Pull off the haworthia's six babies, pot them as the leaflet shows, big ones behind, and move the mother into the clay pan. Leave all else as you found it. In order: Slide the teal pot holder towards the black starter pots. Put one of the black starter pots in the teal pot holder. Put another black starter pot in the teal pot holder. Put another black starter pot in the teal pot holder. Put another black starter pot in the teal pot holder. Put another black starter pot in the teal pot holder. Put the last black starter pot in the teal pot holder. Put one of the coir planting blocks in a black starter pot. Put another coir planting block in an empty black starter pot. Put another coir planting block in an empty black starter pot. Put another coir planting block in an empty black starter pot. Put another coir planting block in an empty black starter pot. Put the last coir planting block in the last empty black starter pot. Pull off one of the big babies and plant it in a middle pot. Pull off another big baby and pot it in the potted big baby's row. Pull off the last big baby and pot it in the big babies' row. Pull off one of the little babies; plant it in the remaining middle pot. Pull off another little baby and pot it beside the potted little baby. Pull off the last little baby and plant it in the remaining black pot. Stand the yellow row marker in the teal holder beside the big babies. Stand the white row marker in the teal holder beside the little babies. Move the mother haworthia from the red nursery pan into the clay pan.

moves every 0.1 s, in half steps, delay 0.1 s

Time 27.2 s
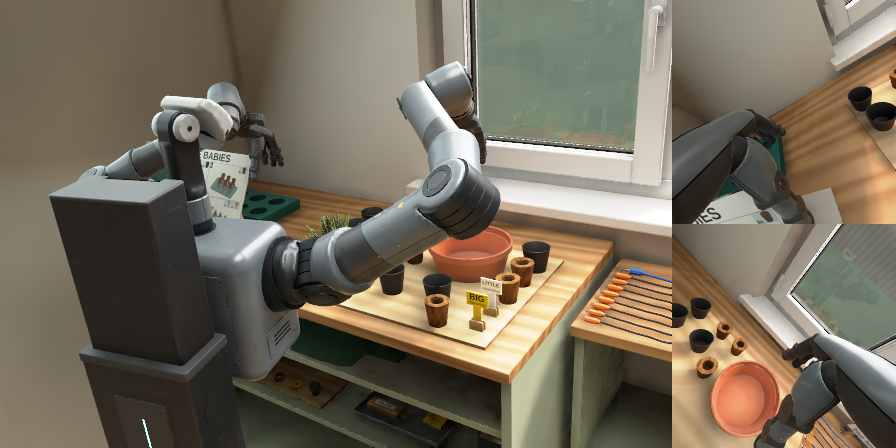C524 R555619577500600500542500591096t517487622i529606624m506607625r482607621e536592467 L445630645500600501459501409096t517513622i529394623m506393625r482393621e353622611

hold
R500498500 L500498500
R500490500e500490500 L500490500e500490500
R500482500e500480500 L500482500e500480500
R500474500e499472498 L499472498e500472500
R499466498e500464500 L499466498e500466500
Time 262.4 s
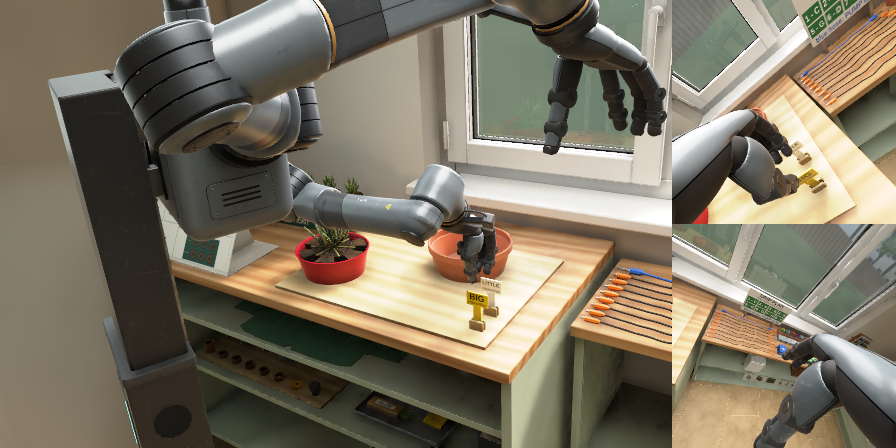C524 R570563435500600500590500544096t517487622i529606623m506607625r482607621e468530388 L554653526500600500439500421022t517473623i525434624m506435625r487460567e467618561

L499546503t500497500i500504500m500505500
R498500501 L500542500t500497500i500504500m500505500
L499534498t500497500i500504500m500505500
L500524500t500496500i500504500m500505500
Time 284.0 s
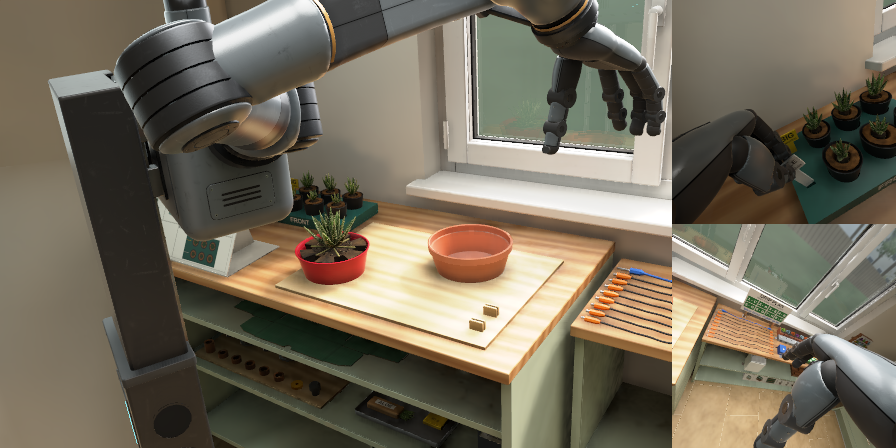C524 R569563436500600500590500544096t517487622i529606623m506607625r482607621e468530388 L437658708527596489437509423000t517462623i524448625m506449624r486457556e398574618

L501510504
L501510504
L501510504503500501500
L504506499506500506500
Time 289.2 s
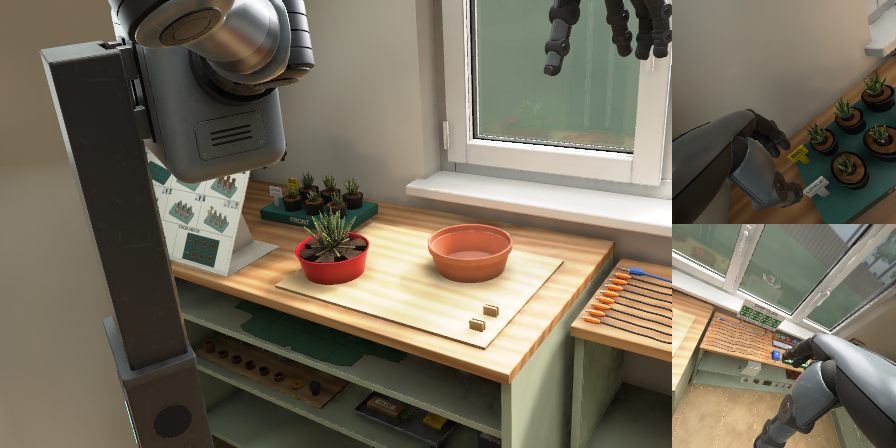C524 R569541436500600500590500544096t517487622i529606623m506607625r482607621e468508388 L443641706505600506435508425052t517487624i527419625m506419624r487460566e399539620

L557434507497504503500t500517500i502483500m500483500
L567426506497506505500t500518499i501486500m500483500
L570430496498508507500t500515498i501489499m500485500
L574446476497510509500i501492498
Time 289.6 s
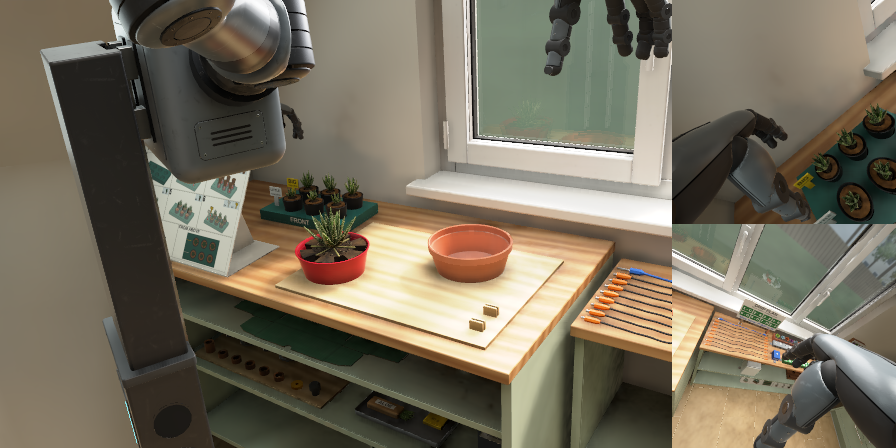C524 R570541436500600500590500544096t517487622i529606623m506607625r482607621e468508388 L455628707502600504432504427089t517506623i528401625m506400625r487460567e403532622

L574466455497510509500
L570486436497510509500i500497499
L567502422497512509500t500501500
L559516416498510507500i500499500
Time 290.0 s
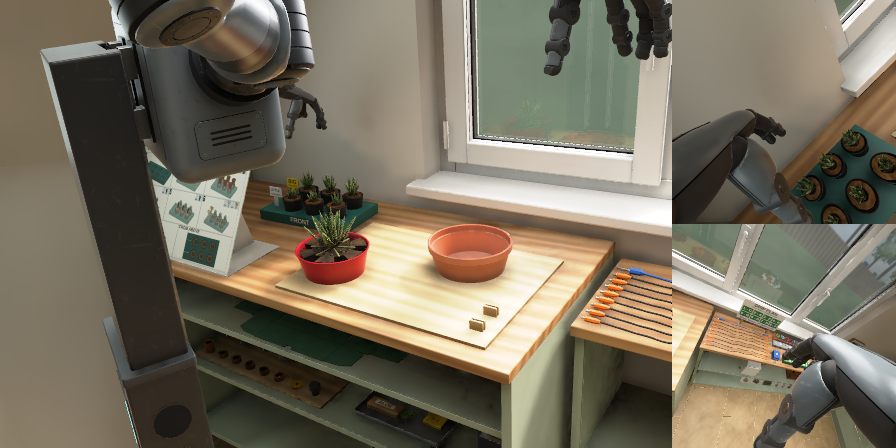C524 R570541435500600500590500544096t517487622i529606623m506607625r482607621e468508388 L471621696494600502426497433096t517512622i529394623m506393624r487460567e404526622

L554526412497506505500
L547530410498504501500
L542530409499502496500
L537528406498498494500
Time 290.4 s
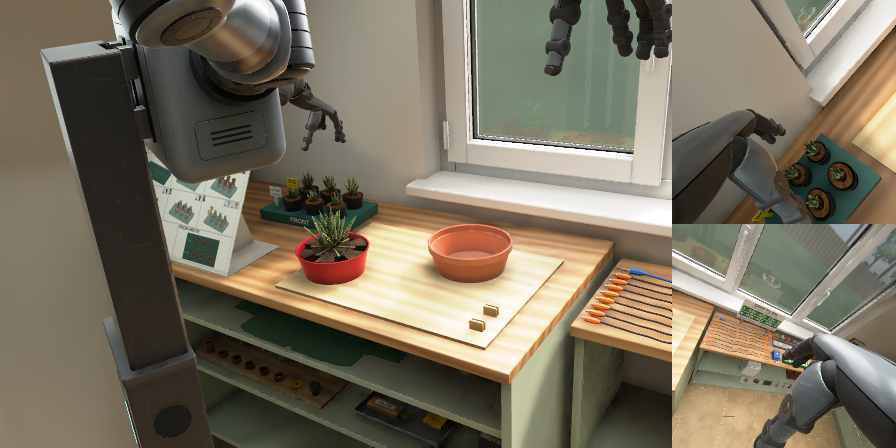C524 R570541435500600500590500544096t517487622i529606623m506607625r482607621e468508388 L482627676492600502423494436096t517513622i529393623m506393624r487460567e403527622

L534524401499496492500
L527522399499498490500
L520518399498498492500
L511512398498498494500
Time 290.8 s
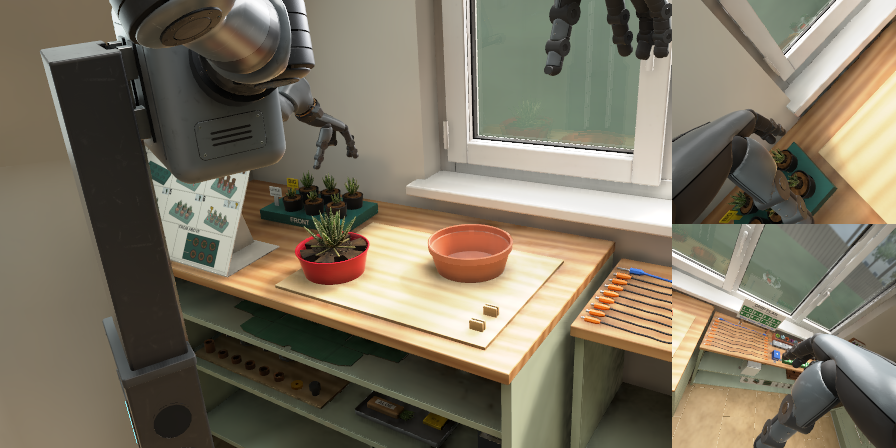C524 R570541435500600500590500544096t517487622i529606623m506607625r482607621e468508388 L489632654497600501425499434096t517513622i529394623m506393624r487460567e401531621

L505506396
L496502396
L489498394499502498500
L483494394
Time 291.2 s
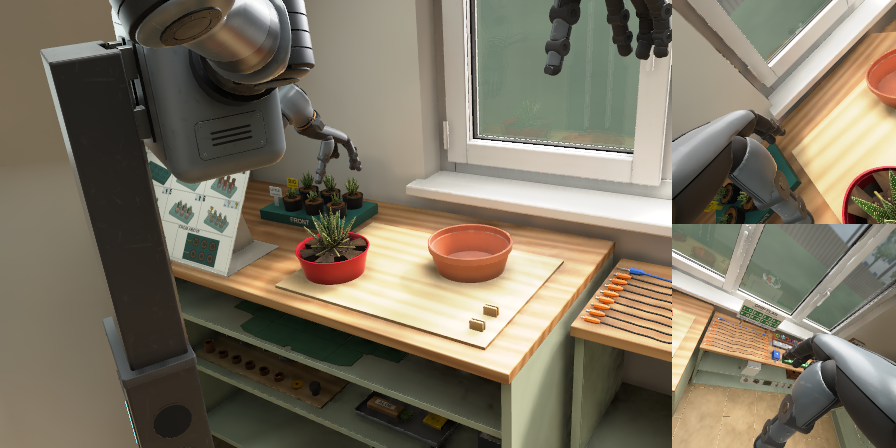C524 R570541436500600500590500544096t517487622i529606623m506607625r482607621e468508388 L490633631500600501425500434096t517513622i529394623m506393624r487460567e398533620

L480494397e495500497
L479500402
L482508411
L487520433
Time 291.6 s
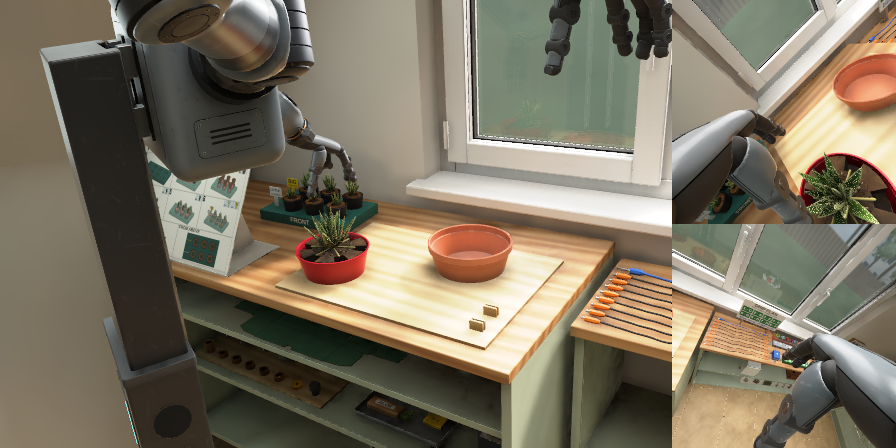C524 R570541435500600500590500544096t517487622i529606623m506607625r482607621e468507388 L485633606501600501425501434096t517513622i529394623m506393624r487460567e395537619

L494524460
L496516482
L499506496
hold
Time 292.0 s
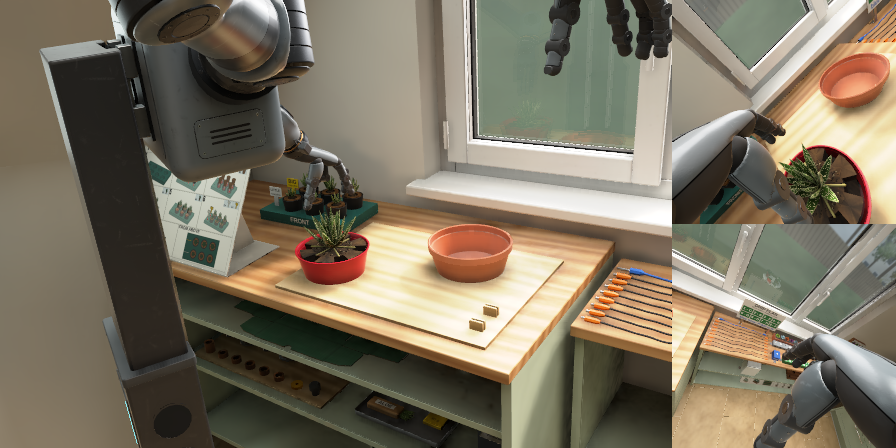C524 R570541435500600500590500544096t517487622i529606623m506607625r482607621e468507388 L484636601501600501425501434096t517513622i529394623m506393624r487460567e394543618

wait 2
Lr500500501
Lr500501513
Lr500487540
Lr497456552
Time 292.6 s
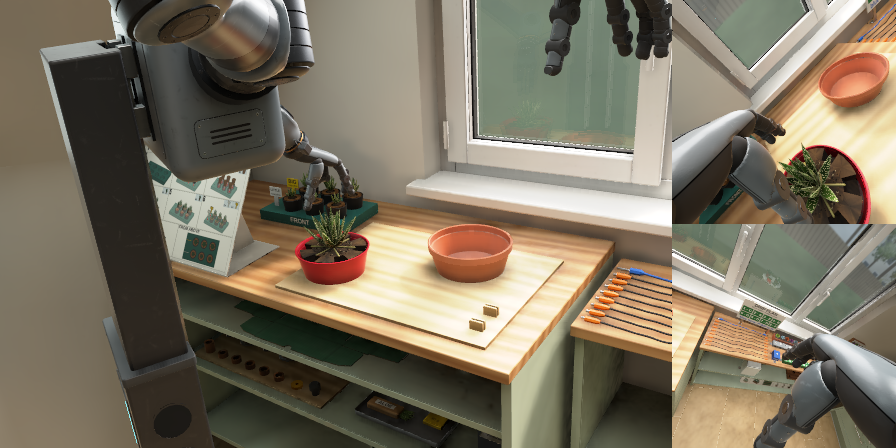C524 R570541435500600500590500544096t517487622i529606623m506607625r482607621e468507388 L484636601500600500425501434096t517513622i529394623m506393624r487461570e394543618

Lr495440540
Lr496451515
Lr497472500
Lr499487498
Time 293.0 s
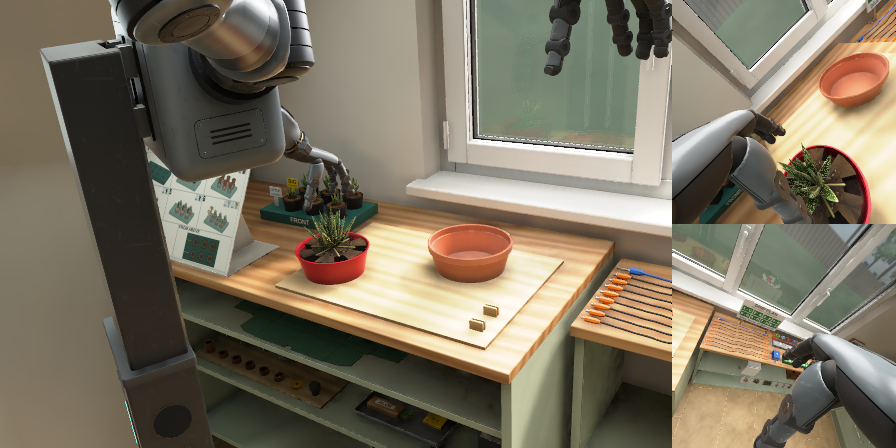C524 R570541435500600500590500544096t517487622i529606623m506607625r482607621e468507388 L484636601500600500425501434096t517513622i529394623m506393624r483403623e394543618

L498502501t500497501i500503501m500503500r500499499
L497514505498498501500t500496501i500505501m500505500
L497530509498494501500t500496501m500505500r500503499
L497542511500490500500t500497501i499507500m500505500r500503499
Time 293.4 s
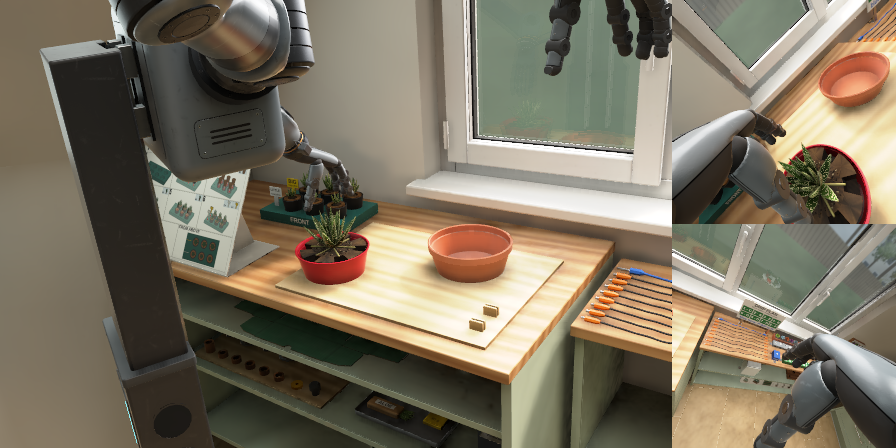C524 R570541435500600500590500544096t517487622i529606623m506607625r482607621e468507388 L484638602500600500425500433096t517510623i529398624m506397624r483399622e394545617

L497550511501490502500t500493500i499506500m500505500r500504500
L498554507i499506500m500505500r500505500
L499556503500498500500t500495500i499506500m500505500r500505500
L500554500t500495500i499506500m500505500r500505500
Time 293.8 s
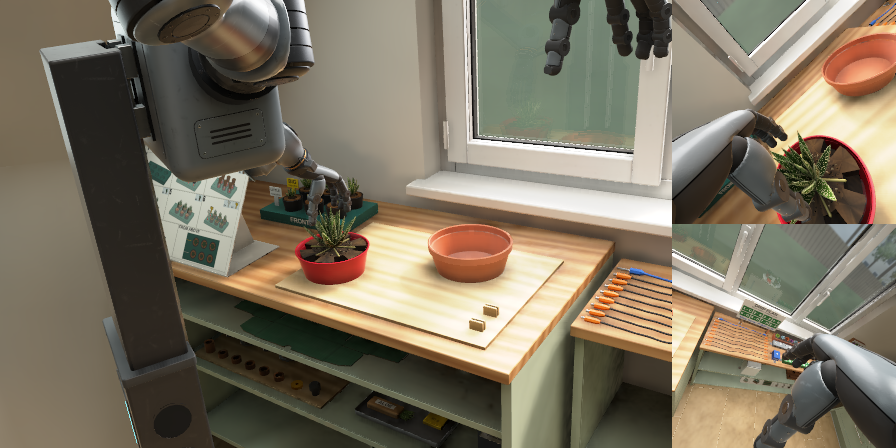C524 R570541436500600500590500544096t517487622i529606623m506607625r482607621e468507388 L484650604499600500429499430082t517502623i528405625m506403624r483403621e394556614

L500550500t500494500i499506500m500505500r500505500e507538489
L500542500t500494500i499506500m500501500r500505500e508528493
L500530500t500495500i499506500m500499500r500505500
L500516500t500501500i499506500r500505500
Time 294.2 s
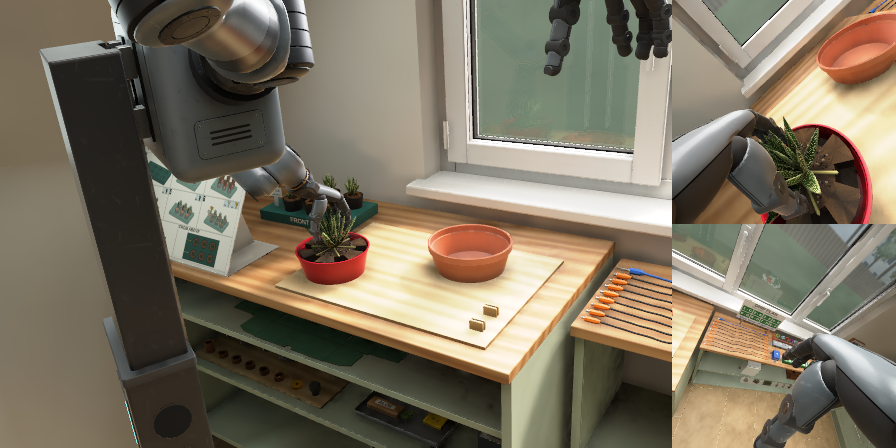C524 R569541435500600500590500544096t517487622i529606623m506607625r482607621e468508388 L483659604499600500429499429071t517497623i527412625m506407624r483408621e395562613

Li499506500r500505500
Li499505500r500505500
Li500505500r500505500
Lt501489501i500503500m500502500r500503500
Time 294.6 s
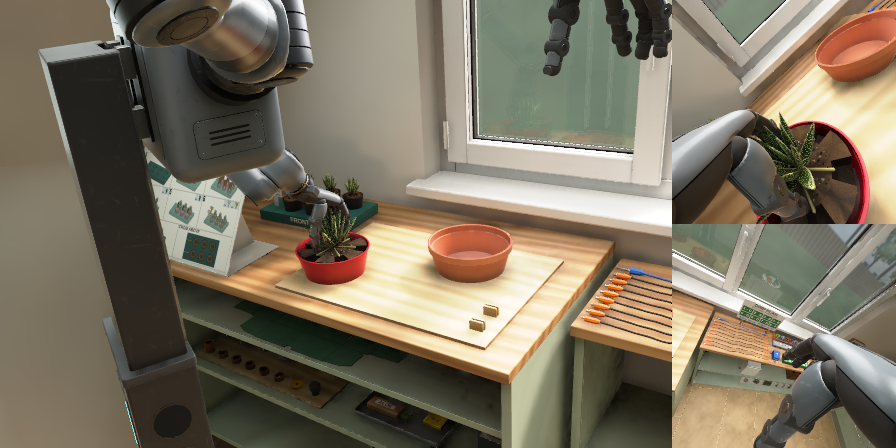C524 R569541435500600500590500544096t517487622i529606623m506607625r482607621e468508388 L483661603500600500429499429071t516500623i527419625m506406624r484414621e395563612

Lt501481500i500506499m500505500
Lt501475499i499510499m500507500
Lt501483500i499512499m500505500
Lt501487499i499518498m500507500r500504500
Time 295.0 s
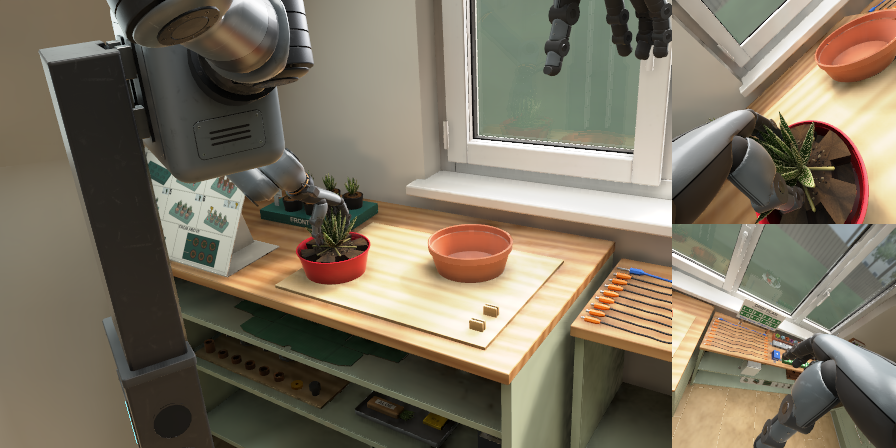C524 R569541435500600500590500544096t517487622i529606623m506607625r482607621e468508388 L483660603500600500429500429056t517487623i527419624m506410624r484417621e395563612

Li498520497m500506500r500505500
hold
Lt500489499i499517497
hold
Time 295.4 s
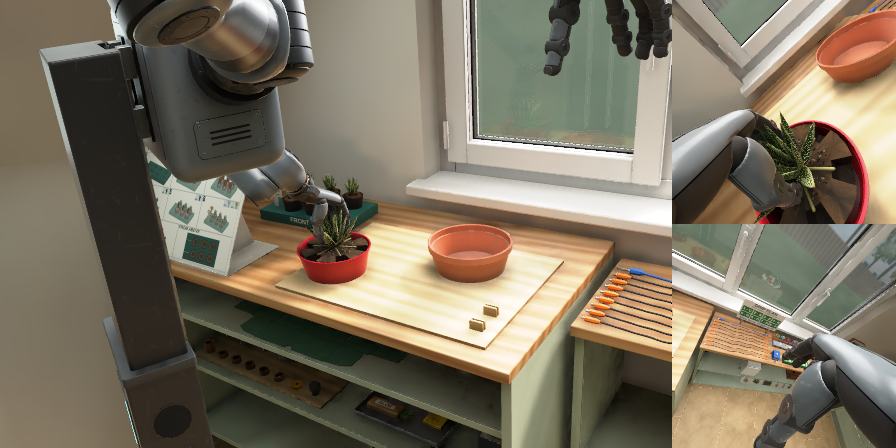C524 R569541435500600500590500544096t517487622i529606623m506607625r482607621e468508388 L484660604500600500429500429051t517485623i527420625m506414625r485422621e395563612

hold
L500494500
L500482500
L500468500
L500452500
L499434498
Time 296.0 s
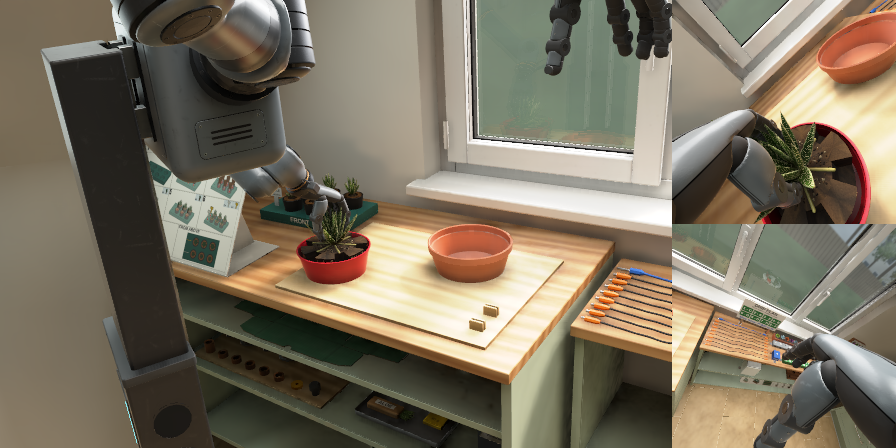C524 R570541436500600500590500544096t517487622i529606623m506607625r482607621e468508388 L484658604499600500429499429051t517485623i527420625m506414625r485422621e395561613

L506420498
L525422494e514458519
L551436490e528490516
L574460489e540534508
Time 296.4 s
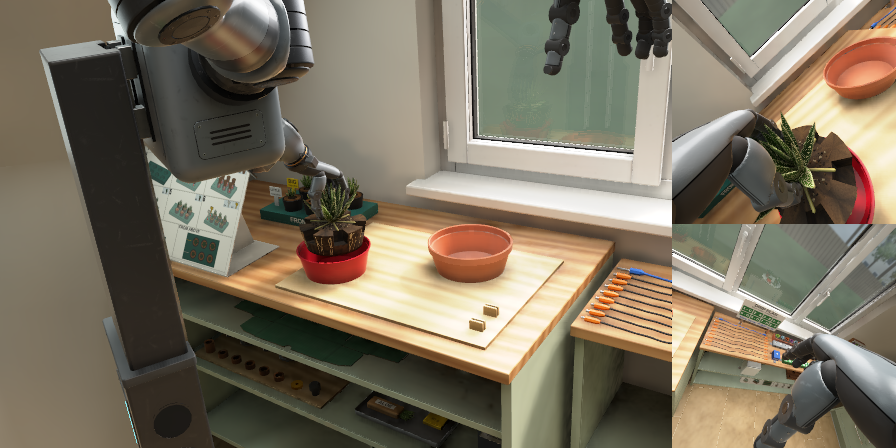C524 R569541435500600500590500544096t517487622i529606623m506607625r482607621e468508388 L485643603500600500429499429051t517485623i527420625m506414625r485422621e395551617

L586482485e551560503
L587494485e562568497
L589496482e567566493
L589498482e573558491
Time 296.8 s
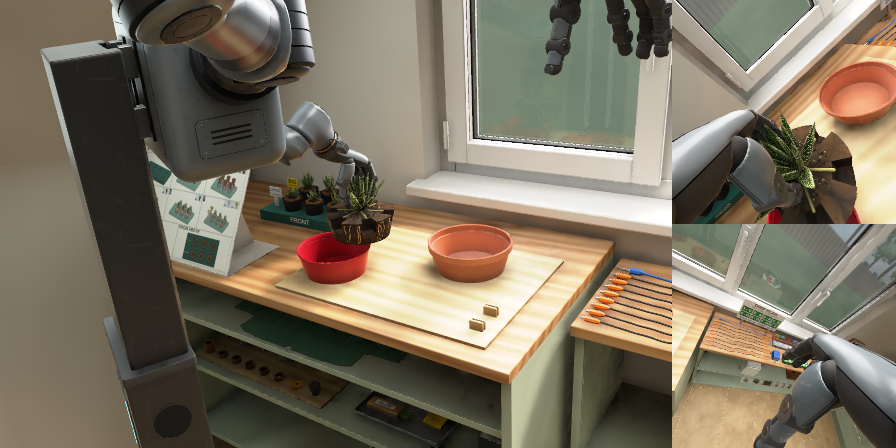C524 R570541436500600500590500544096t517487622i529606623m506607625r482607621e468508388 L506638600499600500429499429051t517485623i527420625m506414625r485422621e410566617

L587498483t499488499i499515498e576548488
L587498485e575540486
L587498485e579536483
L587498485i499517497e578530481
